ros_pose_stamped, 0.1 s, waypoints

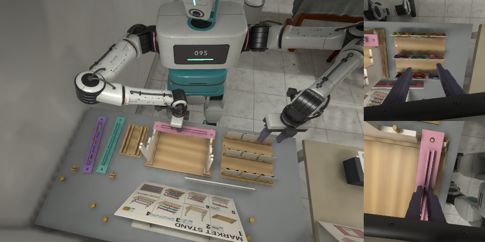R 294 -89 878, 0 -1 -100, -99 17 0, 13. L 418 272 1038, 0 0 -100, 0 100 0, 60. Base. Camera 703 -53 1730, -47 -3 -88, -1 100 -2
right_pose: {position: {x: 0.2937, y: -0.0885, z: 0.8783}, orientation: {x: 0.645, y: -0.764, z: 0.004, w: 0.004}}
right_gripper: {position: 0.0132}
left_pose: {position: {x: 0.4184, y: 0.2717, z: 1.0381}, orientation: {x: 0.000, y: 1.000, z: 0.001, w: 0.000}}
left_gripper: {position: 0.0600}
base: {forward: 0.0000, left: 0.0000, turn_left: 0.000}

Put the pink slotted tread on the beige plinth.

right_pose: {position: {x: 0.2938, y: -0.0885, z: 0.8734}, orientation: {x: 0.645, y: -0.764, z: 0.001, w: 0.000}}
right_gripper: {position: 0.0003}
left_pose: {position: {x: 0.4188, y: 0.2715, z: 1.0384}, orientation: {x: 0.000, y: 1.000, z: 0.000, w: 0.000}}
base: {forward: -0.0006, left: -0.0001, turn_left: 0.000}
